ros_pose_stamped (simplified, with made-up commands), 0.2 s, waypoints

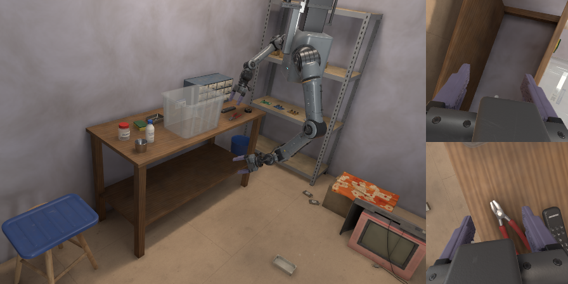R 324 -344 906, 31 24 -92, 66 -75 2, 74. L 285 196 690, 85 -22 -47, 45 -12 88, 80. Base. Camera 500 1792 1675, -3 -88 -47, -99 -3 12
right_pose: {position: {x: 0.3236, y: -0.3438, z: 0.9063}, orientation: {x: -0.916, y: -0.348, z: -0.191, w: 0.060}}
right_gripper: {position: 0.0740}
left_pose: {position: {x: 0.2854, y: 0.1964, z: 0.6901}, orientation: {x: 0.679, y: 0.523, z: 0.316, w: 0.408}}
left_gripper: {position: 0.0801}
base: {forward: 0.0000, left: 0.0000, turn_left: 0.000}

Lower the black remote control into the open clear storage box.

right_pose: {position: {x: 0.3405, y: -0.4334, z: 0.8833}, orientation: {x: -0.909, y: -0.388, z: -0.145, w: 0.055}}
left_pose: {position: {x: 0.2853, y: 0.1965, z: 0.6905}, orientation: {x: 0.679, y: 0.523, z: 0.316, w: 0.407}}
base: {forward: -0.0002, left: -0.0005, turn_left: 0.000}
